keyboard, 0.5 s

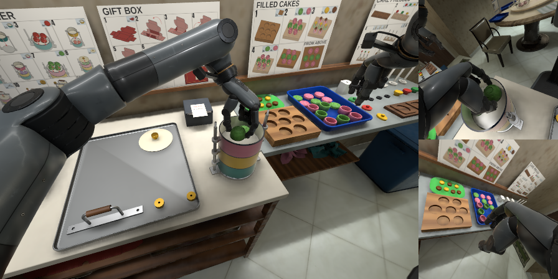R 411 249 443, 1 100 0, 40 0 92, 42, tips 17 18 124, 26 76 125, 6 76 125, -13 40 67. L 83 323 381, -8 98 -18, -95 -2 30, 23, tips 16 -19 123, 26 -73 125, 6 -44 68, -13 -41 61. Base. Head -7 43. Camera 510, 0 69 73, 100 0 0

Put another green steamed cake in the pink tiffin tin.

R> x1 L> f12 s1 x15
